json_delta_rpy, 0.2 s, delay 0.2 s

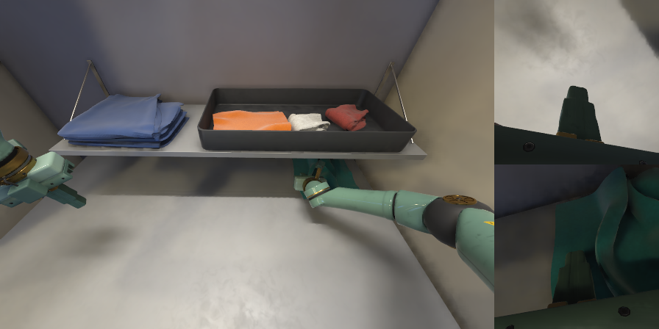R 677 -239 20, 87 -5 -50, -6 -100 0, 0. L 394 397 231, 13 -18 -97, 48 -85 22, 0. Base. Head 0 43. Camera 148 0 581, 73 0 -68, 0 -100 0

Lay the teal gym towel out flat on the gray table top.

{"right": {"position": {"x": 0.5, "y": -0.8, "z": -1.7}}}
